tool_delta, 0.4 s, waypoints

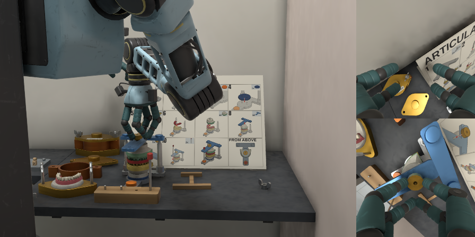R -99 263 1150, 1 100 -1, 63 0 77, 20, tips 19 -18 131, 19 18 131, -19 6 127, -19 -5 127. L -171 128 1409, 31 79 53, 78 11 -62, 49, tips 18 33 116, 19 -33 116, -19 -32 116, -19 32 116. Base. Camera 398, 0 19 98, 100 1 0

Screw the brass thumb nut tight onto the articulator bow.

R500499500500500503494t500499500i500501500m500501500r500499500 L500500500500500500501t500499500i500500500m500500500r500500501 B500500500
